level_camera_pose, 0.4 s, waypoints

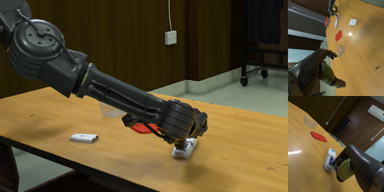R 83 398 1036, 12 88 47, 21 -48 85, 0, tips 21 44 80, 18 46 124, 6 44 74, -10 40 66, -22 39 59. L -309 274 1426, 27 86 43, -85 1 52, 88, tips 15 5 124, 24 -98 126, 6 -98 125, -10 -41 66, -21 -39 60. Camera 430, -1 26 97, 100 3 0
R521599509512588547521452585000t500500500i500500500m500500500r500500500l500500500 L423568607527586543415501552088t500500500i500500500m500500500r500500500l500500500

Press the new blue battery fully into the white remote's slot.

R520603509511588546521453586000t500501501i499502501l500499501 L423569607527586543415501552089t500501500
